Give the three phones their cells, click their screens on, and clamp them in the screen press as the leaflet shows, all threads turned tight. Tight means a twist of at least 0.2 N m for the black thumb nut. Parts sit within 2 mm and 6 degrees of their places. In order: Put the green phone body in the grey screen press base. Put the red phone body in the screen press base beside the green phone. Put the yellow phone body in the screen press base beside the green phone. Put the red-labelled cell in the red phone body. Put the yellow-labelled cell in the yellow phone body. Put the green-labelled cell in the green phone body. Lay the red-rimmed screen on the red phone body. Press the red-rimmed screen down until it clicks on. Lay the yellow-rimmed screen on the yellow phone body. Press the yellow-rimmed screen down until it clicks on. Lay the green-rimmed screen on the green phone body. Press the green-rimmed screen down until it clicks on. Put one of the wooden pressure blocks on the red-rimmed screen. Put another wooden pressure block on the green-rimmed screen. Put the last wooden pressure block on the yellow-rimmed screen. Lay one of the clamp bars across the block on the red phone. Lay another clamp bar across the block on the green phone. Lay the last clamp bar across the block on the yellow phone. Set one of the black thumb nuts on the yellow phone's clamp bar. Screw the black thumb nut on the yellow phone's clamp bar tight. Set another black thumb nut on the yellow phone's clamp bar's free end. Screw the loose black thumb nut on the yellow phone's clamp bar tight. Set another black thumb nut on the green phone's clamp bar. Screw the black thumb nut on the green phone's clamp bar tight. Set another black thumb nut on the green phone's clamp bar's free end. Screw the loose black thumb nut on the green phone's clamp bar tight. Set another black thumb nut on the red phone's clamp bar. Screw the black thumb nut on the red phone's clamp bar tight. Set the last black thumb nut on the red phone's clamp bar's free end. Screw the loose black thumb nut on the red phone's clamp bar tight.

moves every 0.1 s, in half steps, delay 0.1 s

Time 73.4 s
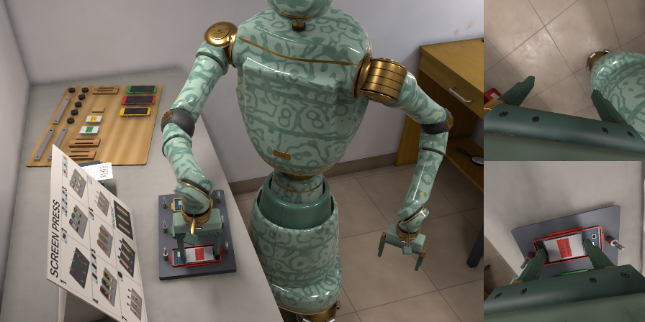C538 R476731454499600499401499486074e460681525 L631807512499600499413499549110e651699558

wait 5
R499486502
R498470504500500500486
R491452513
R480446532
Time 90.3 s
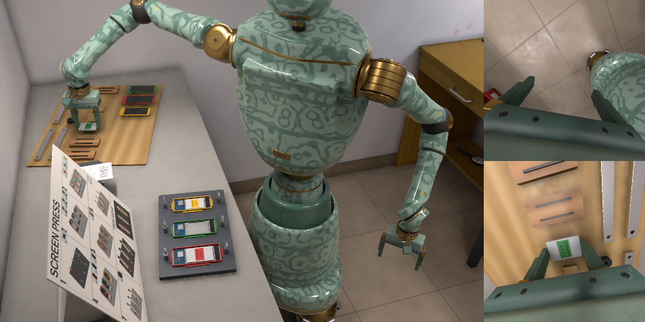C538 R371729596499600499400499498060e424639632 L631807512499600499413500549110e651699558

R509468491
R525452470
R545444447500498500500
R564448425
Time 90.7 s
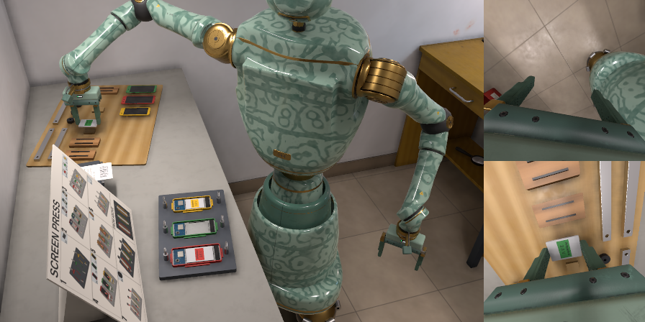C538 R373723593499600499400499498060e426637633 L631807512499600499413500549110e651699558

R578458411500498500500
R584470405501498498500
R584478400501496498500
R584486400
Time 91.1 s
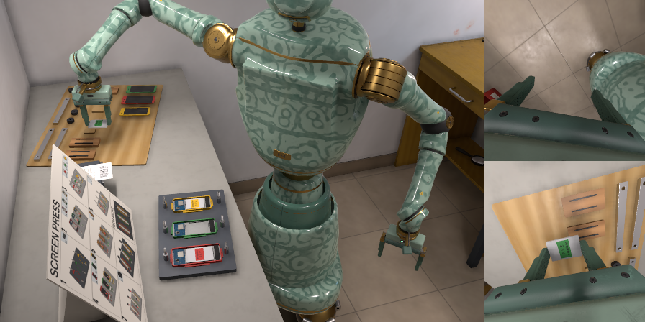C538 R389714576499600500400499496060e426634633 L631807512499600499413500549110e651699558

R586490401498498499500
R586492401498498499500
R584494400500496500500
R584496400500496500500e468620417
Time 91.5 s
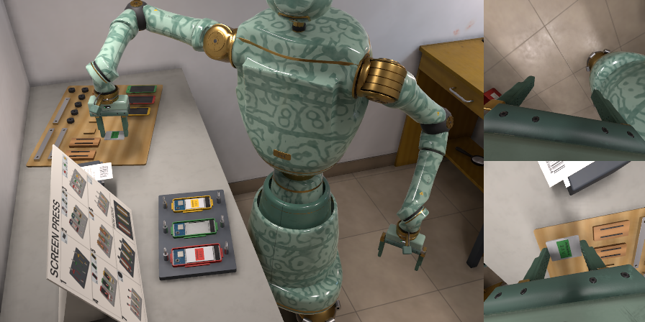C538 R407711555499600499400499494060e420645625 L631807512499600499413500549110e651699558

R584498400
R584498400500498500500
R584502400500496500500
R584502400
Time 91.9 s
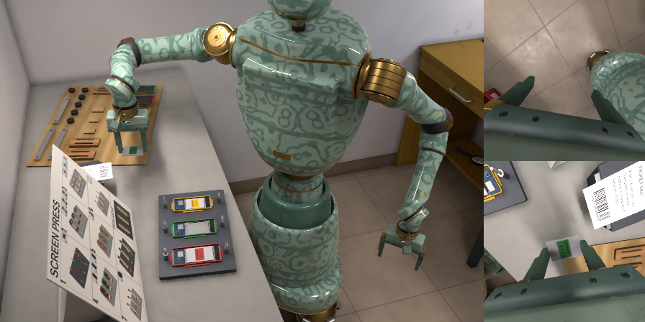C538 R425711533499600500400499492060e415668604 L631807512499600499413500549110e651699558

R584504400498498499500
R586506401498498499500
R585510403498498499500e532526379
R585514403498498499500e544526383
